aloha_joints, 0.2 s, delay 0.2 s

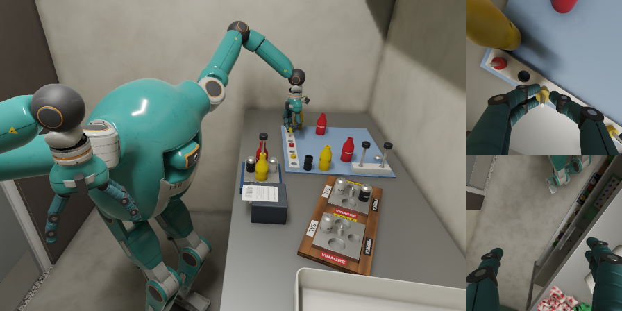R joints 116 126 -59 130 127 -108 -22, 271 -387 286, 0 0 -100, 50 87 0, 126, tips 0 -75 146, 12 74 147, -12 74 147. L joints 69 133 -87 107 -62 53 -48, 257 615 62, 1 1 -100, 85 -52 0, 12, tips 0 15 145, 12 -14 146, -12 -14 146. Torso joints 408. Base. Camera 726 -614 707, -46 72 -53, 84 54 0
[1.205, 2.326, -1.513, 1.873, -1.081, 0.922, -0.841, 0.10, 0.000, 0.015, 0.145, 0.012, -0.014, 0.146, -0.012, -0.014, 0.146, 2.028, 2.194, -1.025, 2.261, 2.210, -1.877, -0.379, 1.00, 0.000, -0.075, 0.146, 0.012, 0.074, 0.147, -0.012, 0.074, 0.147, 0.408, 0.000, 0.000, 0.000]

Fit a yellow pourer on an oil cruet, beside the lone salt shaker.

[1.279, 2.351, -1.480, 1.626, -0.986, 1.153, -1.053, 0.00, 0.000, 0.003, 0.140, 0.012, -0.004, 0.142, -0.012, -0.005, 0.143, 2.028, 2.194, -1.026, 2.261, 2.209, -1.876, -0.379, 1.00, 0.000, -0.075, 0.146, 0.012, 0.074, 0.147, -0.012, 0.074, 0.147, 0.408, 0.000, 0.000, 0.000]
